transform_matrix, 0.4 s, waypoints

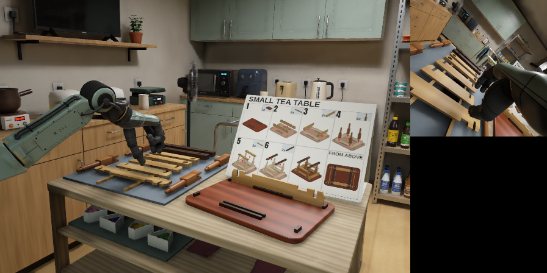R 536 -194 100, 25 -16 -95, 95 -13 27, 50, tips 20 22 149, 31 91 150, 9 91 150, -13 49 79. Base. Camera -320 -729 381, 90 37 -22, 38 -92 2
matrix: 0.165 0.953 0.253 0.536 0.978 -0.126 -0.165 -0.194 -0.125 0.275 -0.953 0.100; gripper: 0.050; thumb: 0.020 0.022 0.149; index: 0.031 0.091 0.150; middle: 0.009 0.091 0.150; ring: -0.013 0.049 0.079
base: 0.000 0.000 0.000

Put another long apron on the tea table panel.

matrix: 0.112 0.993 0.028 0.529 0.994 -0.112 -0.014 -0.135 -0.011 0.030 -0.999 0.079
